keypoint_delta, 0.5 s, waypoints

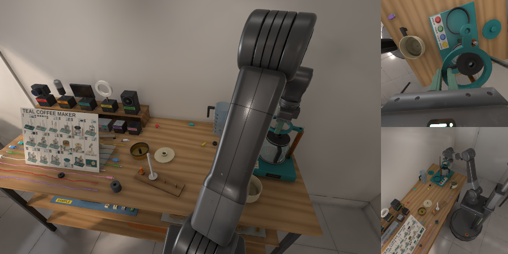R 358 489 566, 0 100 0, 43 0 90, 12. Base. Camera 780, 0 64 77, 100 0 0

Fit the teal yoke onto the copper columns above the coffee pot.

R552500520509501511491500492 B500500500
